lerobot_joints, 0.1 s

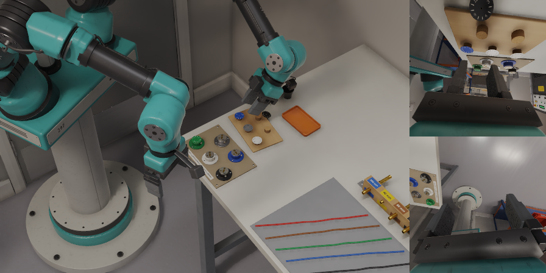R joints -4 33 84 -22 66 13, 675 -320 257, 0 0 -100, 0 -100 0, 94. L joints -6 53 79 11 68 56, 648 132 76, -35 -45 -82, 79 -62 0, 37. Camera 1308 -1092 1499, -37 55 -75, 85 53 -3
{"right_j1.pos": -3.7, "right_j2.pos": 33.4, "right_j3.pos": 83.6, "right_j4.pos": -22.0, "right_j5.pos": 66.0, "right_j6.pos": 13.3, "right_grip.pos": 100, "left_j1.pos": -5.8, "left_j2.pos": 52.9, "left_j3.pos": 79.1, "left_j4.pos": 11.1, "left_j5.pos": 68.4, "left_j6.pos": 55.5, "left_grip.pos": 40}

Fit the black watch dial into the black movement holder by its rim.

{"right_j1.pos": -3.8, "right_j2.pos": 33.4, "right_j3.pos": 83.6, "right_j4.pos": -22.0, "right_j5.pos": 66.1, "right_j6.pos": 13.3, "right_grip.pos": 100, "left_j1.pos": -2.4, "left_j2.pos": 53.7, "left_j3.pos": 74.9, "left_j4.pos": 13.9, "left_j5.pos": 70.7, "left_j6.pos": 57.0, "left_grip.pos": 40}
